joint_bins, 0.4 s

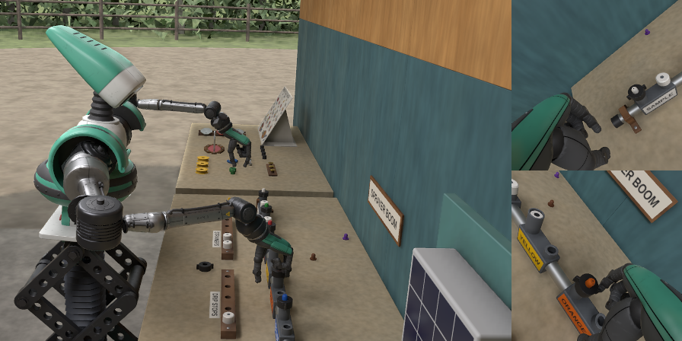R joints 56 77 -56 107 78 -52 6, 511 -316 949, 0 1 -100, 92 39 0, 44, tips 15 7 124, 14 88 125, 6 44 74, -10 40 66, -21 39 60. L joints 66 100 -61 113 84 -53 17, 450 448 1027, 0 1 -100, -100 0 0, 12, tips 15 -28 125, 15 -66 126, 7 -44 74, -10 -40 66, -22 -39 60. Torso joints 279. Base. Camera 355 -1710 1632, 7 96 -28, 100 -6 4

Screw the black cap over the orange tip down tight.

141 114 116 121 120 124 136 90 128 134 128 129 129 128 128 128 128 128 128 128 128 128 128 128 127 128 127 128 128 128 34 128 128 128 128 128 128 128 128 128 128 128 128 128 128 128 129 128 128 128
